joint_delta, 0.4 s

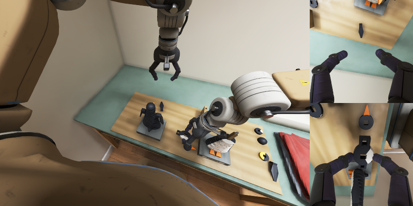R joints 106 10 -110 117 -55 -1 21, 306 -46 904, 3 24 -97, -100 9 -1, 35, tips 0 -22 145, 0 30 146. L joints 129 -1 -121 75 -70 37 91, 460 115 1060, 12 4 -99, -31 95 0, 57, tips 0 37 146, 0 -36 146. Torso joints 497. Base. Head 20 52. Camera 93 26 1359, 58 21 -79, 34 -94 0

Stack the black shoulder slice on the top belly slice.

R643649546570465667446485t500531484i500452476 L504499500497498504498501t500500500i500500500 T497 B500500500 E499500
